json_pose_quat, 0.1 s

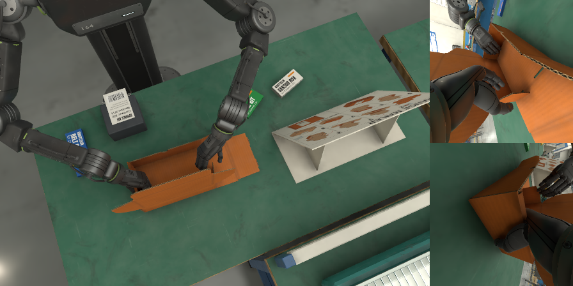R 537 -113 818, 50 -16 -85, 8 99 -14, 6, tips 11 31 104, 17 50 104, 3 49 104, -10 48 102, -23 47 92. L 549 133 876, 51 1 -86, -3 100 0, 39, tips 13 -14 104, 17 -65 105, 3 -66 105, -11 -66 102, -23 -68 91. Base. Camera 801 36 1927, -28 12 -95, 38 93 0
{"right": {"position": [0.537, -0.113, 0.818], "rotation": [0.259, 0.018, 0.962, -0.080], "gripper": 0.006, "thumb": [0.011, 0.031, 0.104], "index": [0.017, 0.050, 0.104], "middle": [0.003, 0.049, 0.104], "ring": [-0.010, 0.048, 0.102], "little": [-0.023, 0.047, 0.092]}, "left": {"position": [0.549, 0.133, 0.876], "rotation": [0.267, -0.015, 0.964, 0.002], "gripper": 0.039, "thumb": [0.013, -0.014, 0.104], "index": [0.017, -0.065, 0.105], "middle": [0.003, -0.066, 0.105], "ring": [-0.011, -0.066, 0.102], "little": [-0.023, -0.068, 0.091]}, "base": [0.000, 0.000, 0.000]}

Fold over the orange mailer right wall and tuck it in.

{"right": {"position": [0.540, -0.117, 0.799], "rotation": [0.274, 0.019, 0.957, -0.089], "gripper": 0.000, "thumb": [0.014, 0.040, 0.101], "index": [0.017, 0.049, 0.103], "middle": [0.004, 0.047, 0.104], "ring": [-0.010, 0.047, 0.101], "little": [-0.023, 0.048, 0.091]}, "left": {"position": [0.559, 0.129, 0.834], "rotation": [0.276, 0.007, 0.961, 0.000], "gripper": 0.027, "thumb": [0.013, -0.021, 0.104], "index": [0.017, -0.058, 0.105], "middle": [0.003, -0.059, 0.105], "ring": [-0.011, -0.058, 0.102], "little": [-0.023, -0.060, 0.091]}}
